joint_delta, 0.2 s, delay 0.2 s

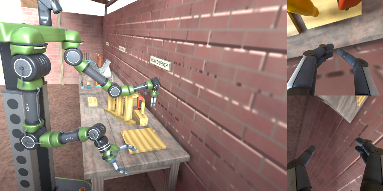R joints 3 -10 120 -11 -78 -48, 556 -219 115, 81 30 -50, 17 69 70, 104, tips 0 -61 145, 12 60 147, -12 60 147. L joints 21 43 62 -38 -91 -113, 662 515 155, 0 0 -100, -7 100 0, 8, tips 0 14 146, 12 -12 147, -12 -12 147. Torso joints 588. Base. Camera 626 -1017 745, -3 95 -31, 99 6 8

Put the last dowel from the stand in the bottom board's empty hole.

R500500500500500500501t500501501i500500500m500500500 L601564388499537530500t500500500i500500500m500500500 B500500500
